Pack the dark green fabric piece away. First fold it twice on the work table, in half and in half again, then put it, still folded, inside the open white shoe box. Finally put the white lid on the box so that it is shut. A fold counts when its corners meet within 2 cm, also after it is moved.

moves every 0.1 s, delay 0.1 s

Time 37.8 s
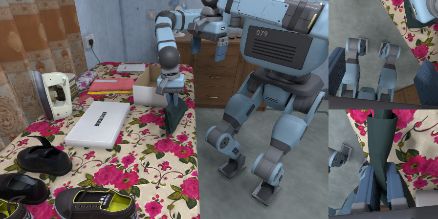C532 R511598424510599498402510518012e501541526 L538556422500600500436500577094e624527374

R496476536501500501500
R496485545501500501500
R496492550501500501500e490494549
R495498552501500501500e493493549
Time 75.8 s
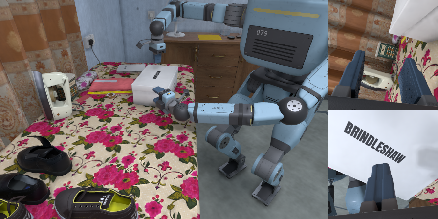C532 R491604533500600501446500584000e517542628 L495612465437493578502599510062e619600403

R499528493 L524481474500501501508
R499516496 L518485479
Re498493497 L513489485e507498489
L507493493e506497491
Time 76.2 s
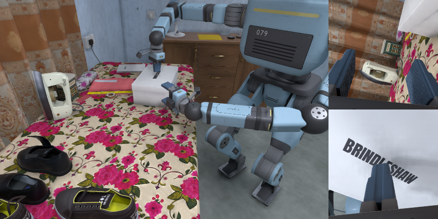C532 R491612531500600500446500584000e515542625 L503605455438493578501599510070e628598391

Le501497494
L500501500
hold
R501501500
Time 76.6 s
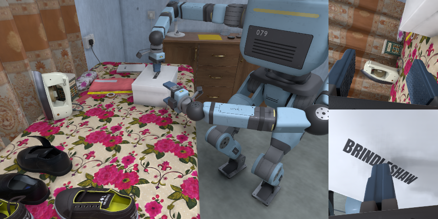C532 R491612531500600500446500584000e515542625 L504604455438493578501599510070e628597390

R500508500e497499498
R500515500e497500496
R500514500e498501498
R500510500e498501498
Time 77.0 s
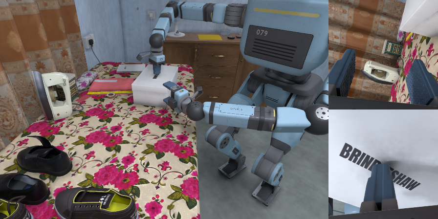C532 R491616531500600500446500584000e514542624 L504604455438493578501599510070e628597390

R500509500
R500510500
R500513500
R500516500
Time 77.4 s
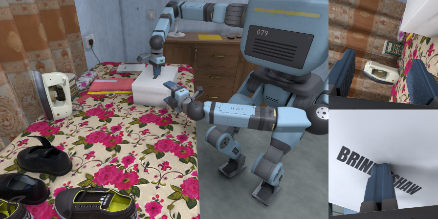C532 R491617531499600500446500584000e514542624 L505604455438492578501599510070e628597390

R500517500
hold
hold
R500504500
R500492500500499499510
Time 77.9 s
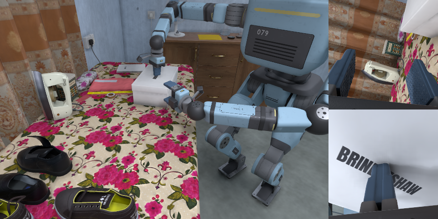C532 R491617531499600500446499584000e514542624 L505604455438492578501599510070e628597390

R502477502
R506465504499500500534
R509459506
R511457508500500500526
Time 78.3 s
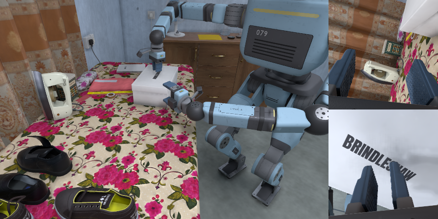C532 R492606532500600500446500584034e518541629 L504604455438492578501599510070e628597390

R512457510 L499501500
R512457510500500500515
R510464508
R508474506
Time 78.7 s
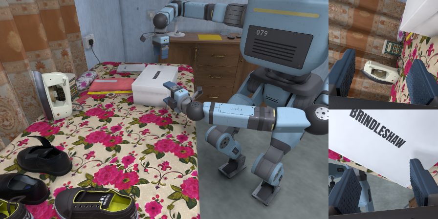C532 R497587537500600499446500584070e523540635 L504604455438493578501599510070e628597390

R504487503
R501497501
hold
hold
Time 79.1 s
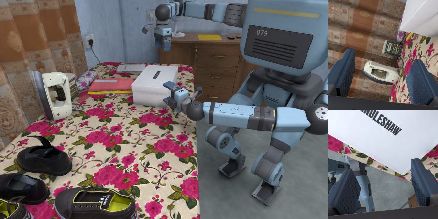C532 R499582538500600500446500584070e523540635 L504604455438493578501599510070e628597390

hold
R500500500
hold
hold
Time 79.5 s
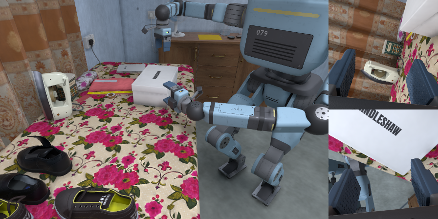C532 R499582538500600500446500584070e523540635 L504604455438493578501599510070e628597390

hold
hold
hold
hold
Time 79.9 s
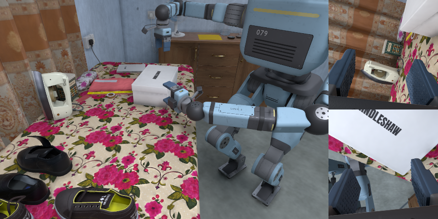C532 R499582538500600500446500584070e523540635 L504604455438493578501599510070e628597390

done
